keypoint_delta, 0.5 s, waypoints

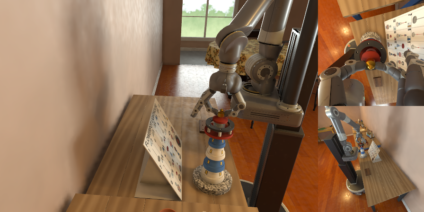R 242 422 808, 0 100 0, -93 0 36, 21, tips 0 -25 157, 30 99 175, 0 20 160, -30 95 176. Base. Camera 759, 0 43 90, 100 -1 0

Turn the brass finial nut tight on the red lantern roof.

R501500499468501489535501511t500505498i500500500m500493497r500500500 B500500500
